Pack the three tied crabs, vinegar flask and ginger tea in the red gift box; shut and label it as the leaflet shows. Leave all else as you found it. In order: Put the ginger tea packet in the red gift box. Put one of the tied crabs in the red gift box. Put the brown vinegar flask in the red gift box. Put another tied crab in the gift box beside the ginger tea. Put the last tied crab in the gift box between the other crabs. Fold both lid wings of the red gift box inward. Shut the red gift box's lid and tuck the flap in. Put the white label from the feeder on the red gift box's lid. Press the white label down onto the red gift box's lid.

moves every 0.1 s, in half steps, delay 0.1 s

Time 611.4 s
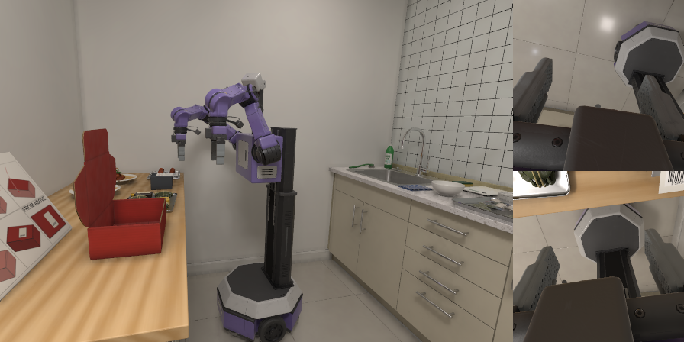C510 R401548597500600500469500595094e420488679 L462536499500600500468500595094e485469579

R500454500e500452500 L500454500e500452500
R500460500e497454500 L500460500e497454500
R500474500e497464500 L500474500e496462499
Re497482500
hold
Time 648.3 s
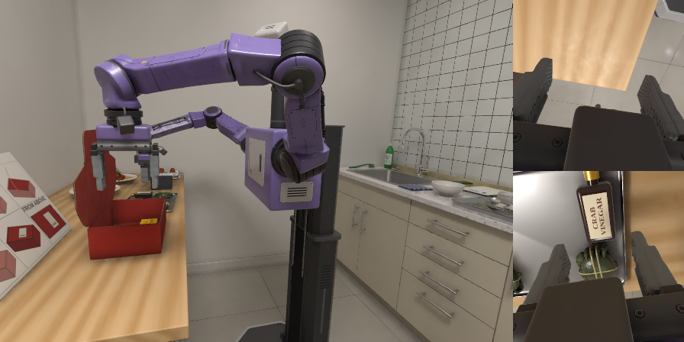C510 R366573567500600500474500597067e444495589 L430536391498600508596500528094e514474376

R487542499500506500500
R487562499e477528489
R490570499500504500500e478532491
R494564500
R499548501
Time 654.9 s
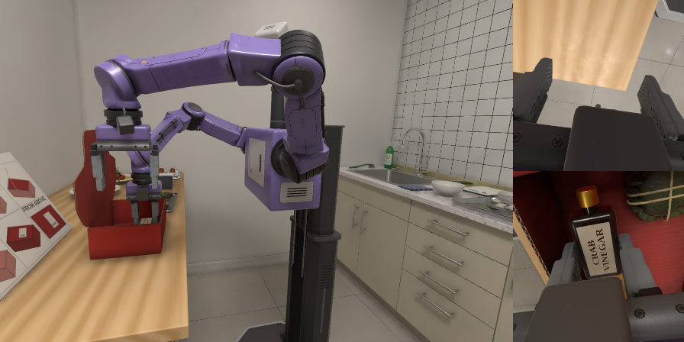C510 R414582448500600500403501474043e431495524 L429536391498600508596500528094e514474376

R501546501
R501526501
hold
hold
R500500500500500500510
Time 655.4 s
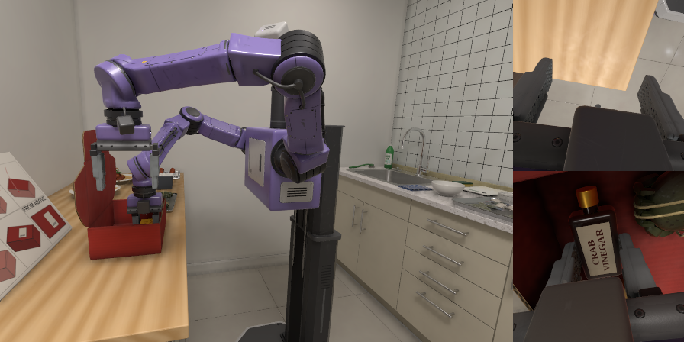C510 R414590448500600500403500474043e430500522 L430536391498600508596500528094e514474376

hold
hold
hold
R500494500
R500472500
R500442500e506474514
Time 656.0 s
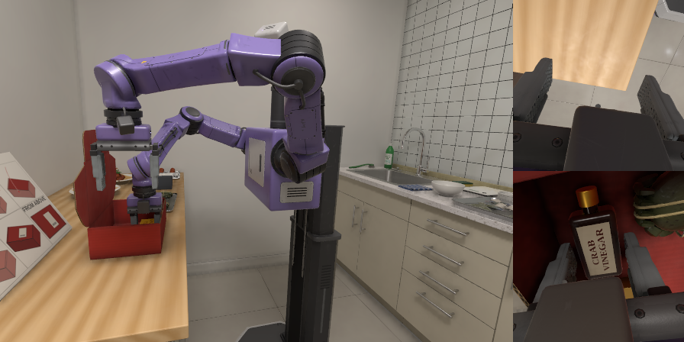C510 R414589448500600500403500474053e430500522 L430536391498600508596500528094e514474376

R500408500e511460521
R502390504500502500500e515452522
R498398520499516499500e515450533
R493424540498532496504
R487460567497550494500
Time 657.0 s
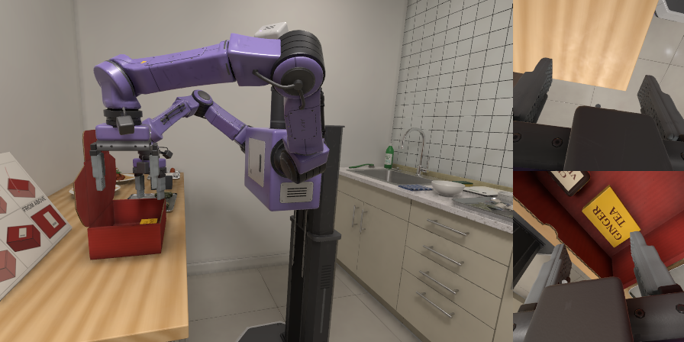C510 R409565472501600495404502529065e436481546 L429536391498600508596500528094e514474376

R478492627499564504500e542476599
R478492627499564504504
R477496624499566504500
R479500620499566504503
R480504612499568504500e549490565
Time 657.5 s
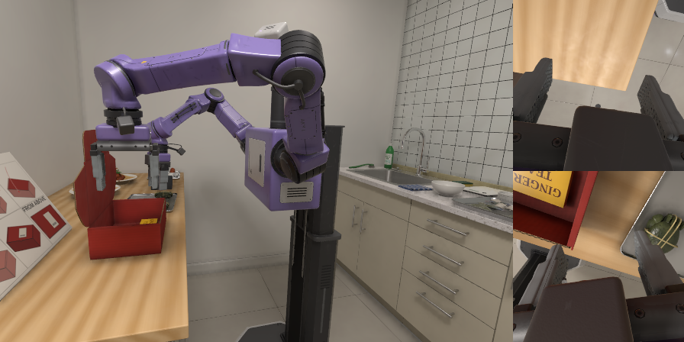C510 R405563499495600494428501569073e446476569 L430536391498600508596500528094e514474376

R481510605500568506500e543494554
R483520594500566506500
R484530578500560506500
R491542554500544503500
R495546531501528501503
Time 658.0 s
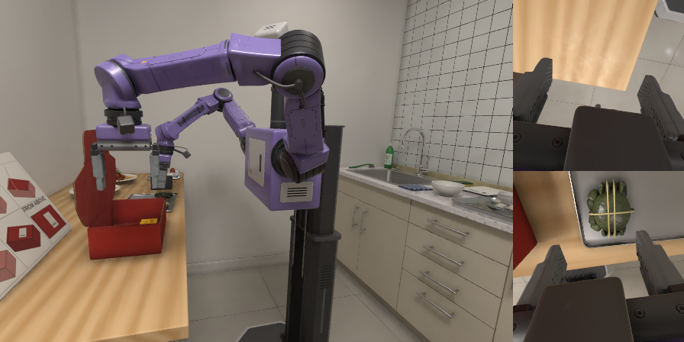C510 R401568523488599497477501597076e455474581 L430536391498600508596500528094e514474376

R498536514
R499516504501504501500
hold
R500498500
hold
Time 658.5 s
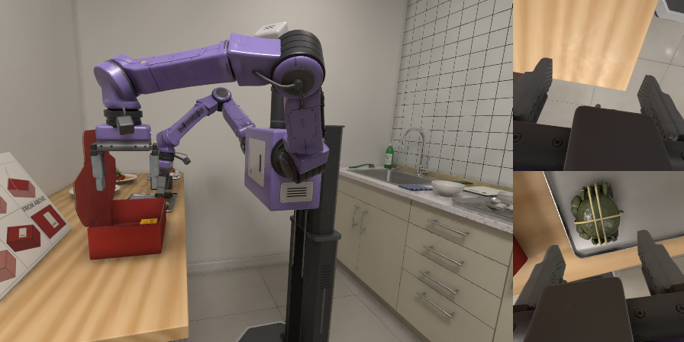C510 R400573526487599498486500599079e455474580 L430536391498600508596500528094e514474376

hold
hold
R490520499e483512498
R481542496500498500500e469522490
R477562495e458528483
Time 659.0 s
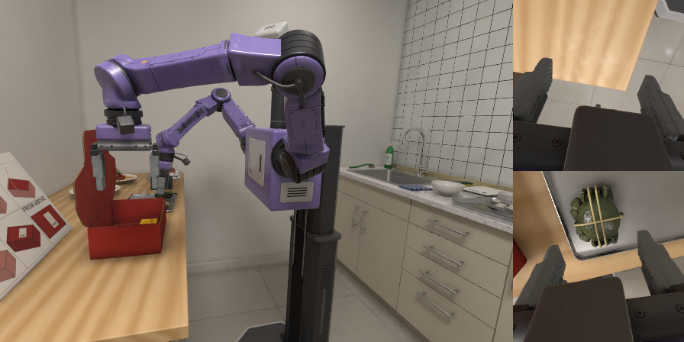C510 R399575526487599498486500599079e454474580 L430536391498600508596500528094e514474376

R480568495500496500500
R487560499
R493546499
R497526500
hold
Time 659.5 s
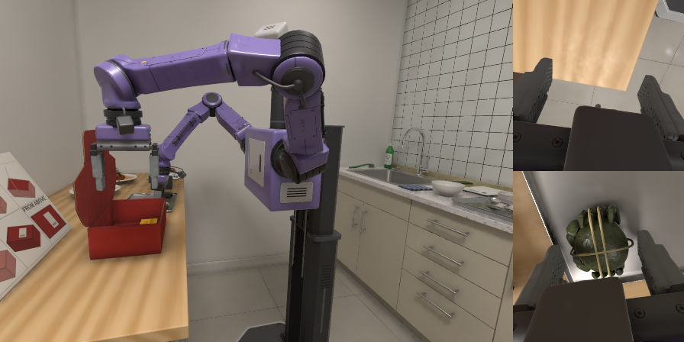C510 R396589525487599498484500599079e445480575 L429536391498600508596500528094e514474376

hold
hold
R500500500500500500479
hold
hold
hold
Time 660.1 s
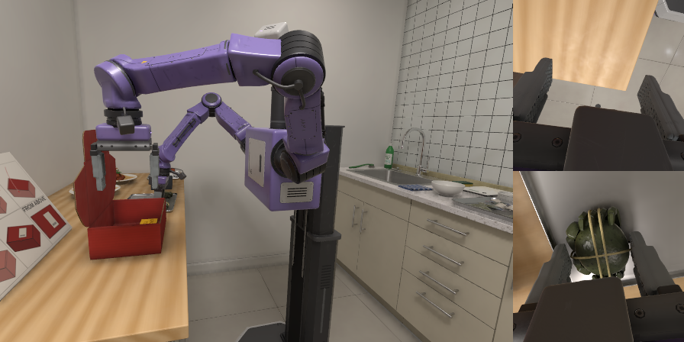C510 R396589525487599498484500599063e444480575 L430536391498600508596500528094e514474376

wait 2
R500474500500500500496
R501446499
R501416490e533474517
R503406473e530472506
R502412445503496500500e516470477
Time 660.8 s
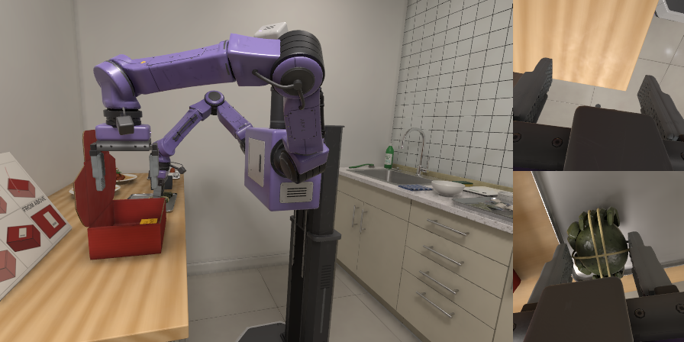C510 R396581524487599498484500599061e448477577 L429536391498600508596500528094e514474376

R503428418506494500500e501470443
R501444397506492500500e487474423
R500454388506492500500e481480414
R499466387504492498500e476490412
R497476385504492496500e474502408
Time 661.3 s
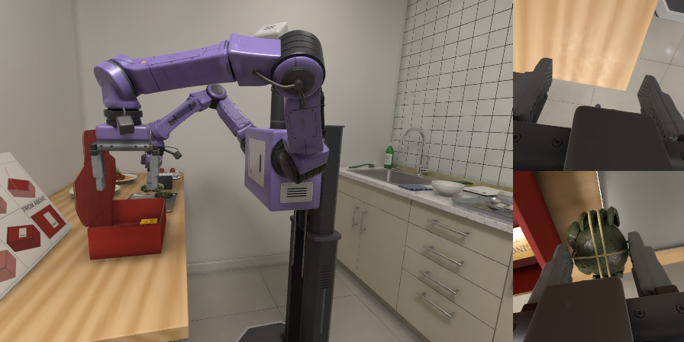C510 R396565508487599501480497598061e448471564 L429536391498600508596500528094e514474376

R493490384503492494500e470514403
R489498383503494494500e468524402
R479498388501496499500
R471496399502498504500
R466500428500500508500
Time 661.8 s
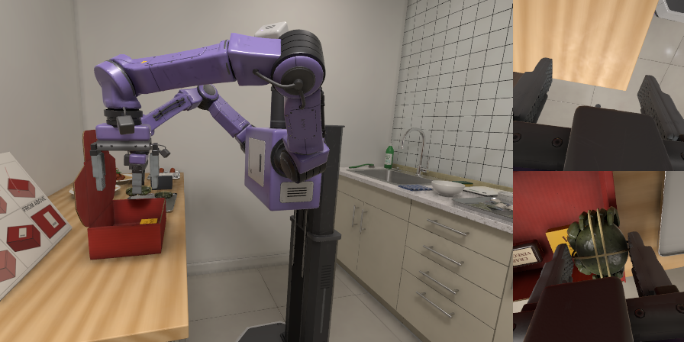C510 R394562479491600504474493596061e442474541 L429536391498600508596500528094e514474376

R467508459500502511500
R478510485
hold
R496500504
hold
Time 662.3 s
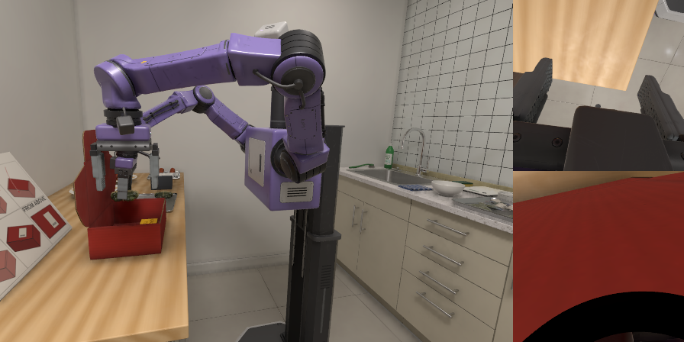C510 R388563468486599505475492596061e440478530 L429536391498600508596500528094e514474376

hold
R496522504
R492548506
R490578510500502500500e479532494
R492590512e476538491
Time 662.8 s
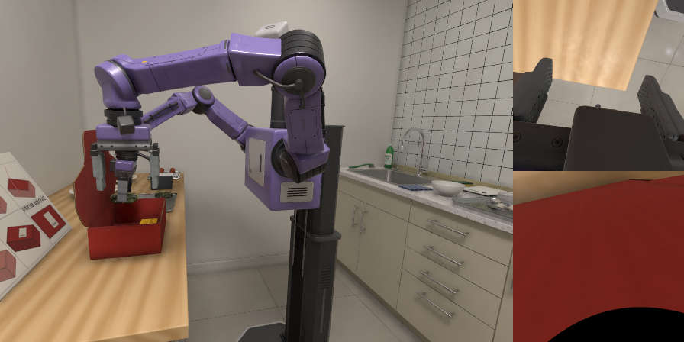C510 R387566469486599505475491596061e439479530 L430536391498600508596500528094e514474376

R495592512e478538491
R496580510e483532489
R499562507e485526489
R500546506e490520493
R500526503e494512497
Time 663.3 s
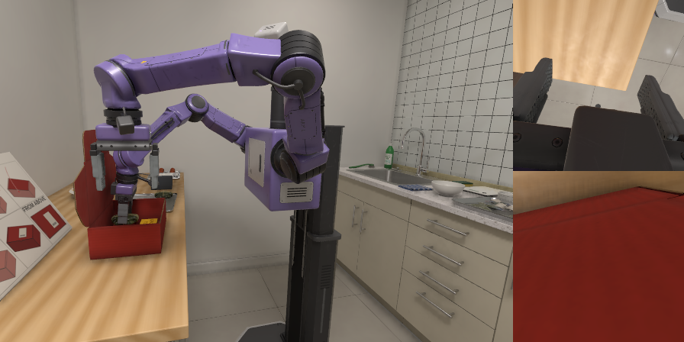C510 R386585472486599505476491597061e434487528 L429536391498600508596500528094e514474376

hold
hold
hold
R500502500501500501510
R500502500501500501506
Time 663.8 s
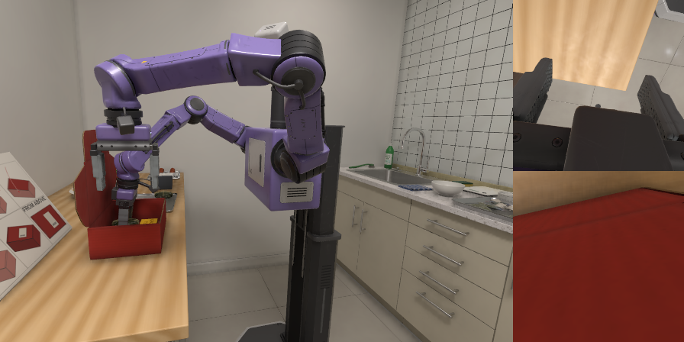C510 R386589472486599505476492597064e433489527 L430536391498600508596500528094e514474376

R500496500
R501472499
R501444496
R503412494
R504394496e522456526
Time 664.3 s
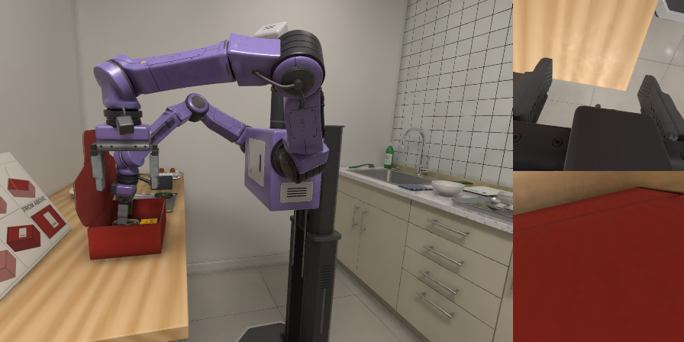C510 R386585472485599505476491597067e435487528 L429536391498600508596500528094e514474376

R512400514495498506500
R518424539489498512503
R522460576488496513500
R522484603489496509500
R517494617494498497500e522482614
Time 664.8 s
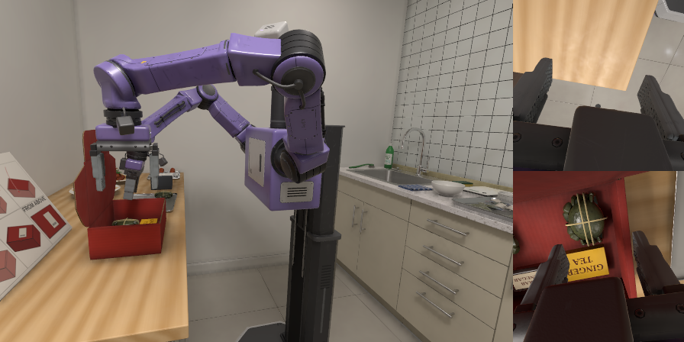C510 R389565480478598499475495597070e442474540 L430536391498600509596500528094e514474376

R510492621497500489500
R503486623501500482500
R499482625503500479503
R497480626506500476500e514522587
R495482626506500476500e516526580
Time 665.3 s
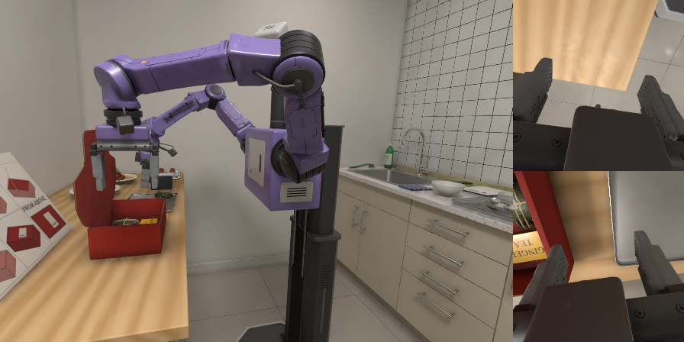C510 R391562508488599497474500596073e448472566 L429536391498600508596500528094e514474376

R495486626506500479500e518526572
R493492628505500480503e521524563
R493498628505502483500e521526560
R493504628505500486500e520528557
R493512628504500490500e522532556
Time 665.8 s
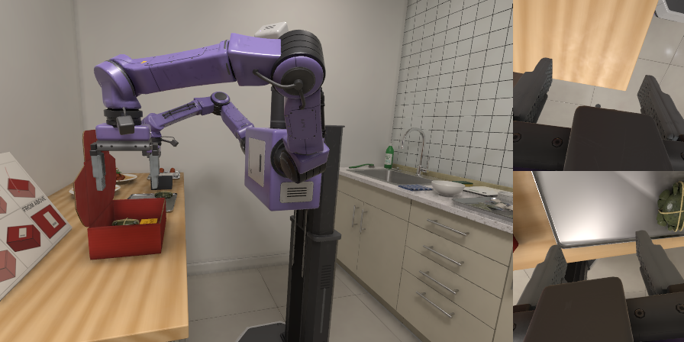C510 R390560537503600499474501596076e452478583 L430536391498600508596500528094e514474376

R492520626504500493500e523536554
R493532619
R492542608504500498503
R496552578
R496552545
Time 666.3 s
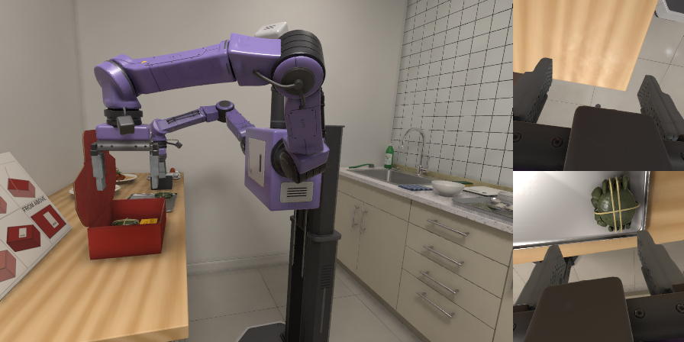C510 R389566564507600501473501596079e458487596 L430536391498600508596500528094e514474376

R499536518501500501500e496520510
Re499512507
R499502501501500501500
hold
hold
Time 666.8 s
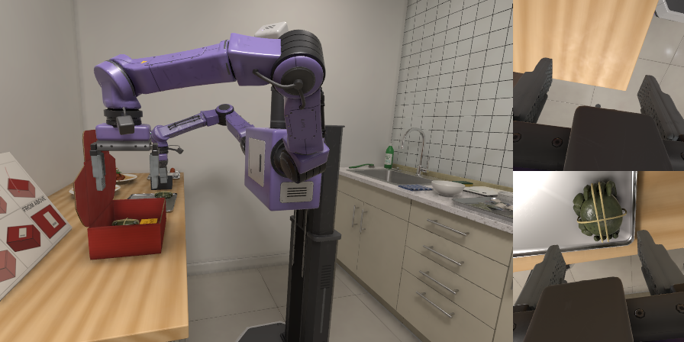C510 R388572568507600501473500596079e458491599 L429536391498600508596500528094e514474376

R500500500
hold
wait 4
R501500499
hold
hold
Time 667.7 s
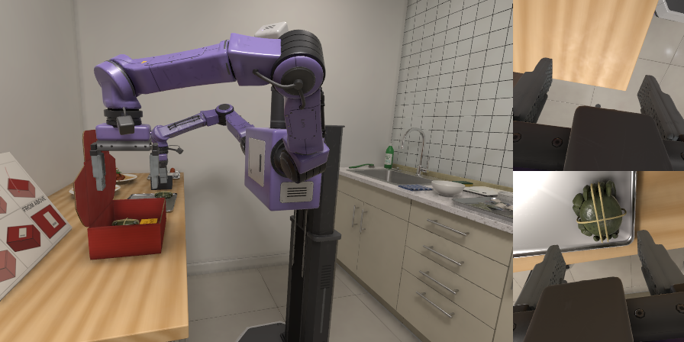C510 R388572568507600502473500596079e458491598 L429536391498600508596500528094e514474376

hold
R496522502
R490544502
R490566502
R493572502e476528497
R497566503e483526501
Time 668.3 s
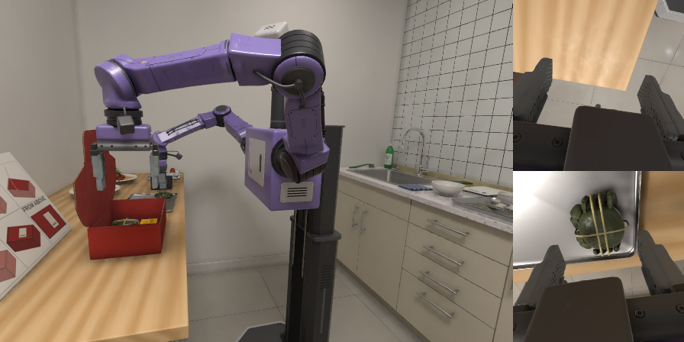C510 R387579568507600502473500596079e455492597 L430536391498600508596500528094e514474376

R501550501e487522502
R501526499
R501510499
hold
hold
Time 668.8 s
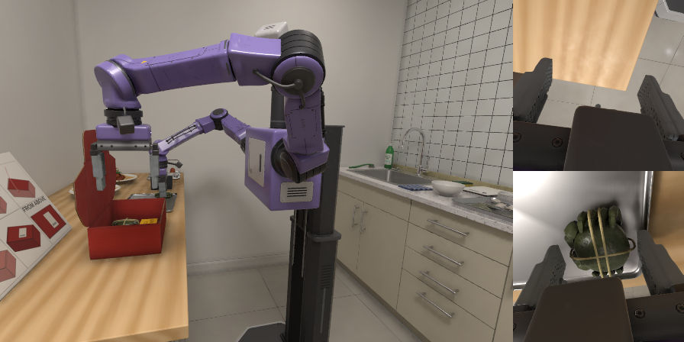C510 R387589568507600502473500596079e452497597 L430536391498600508596500528094e514474376

hold
R501500501500502500480
hold
R500500500
R500500500500500500493
hold
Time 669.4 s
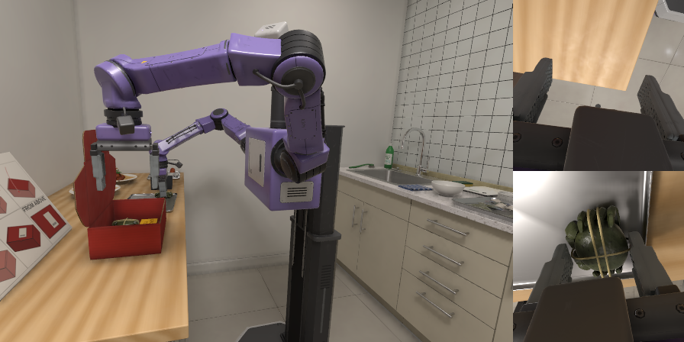C510 R387589568507600502474500597062e452497597 L430536391498600508596500528094e514474376

hold
R500472500
R500442497500500500507
R501414479499500501500e521468498
R504408457500500503500e517462491
R506424423499500504500e505458477
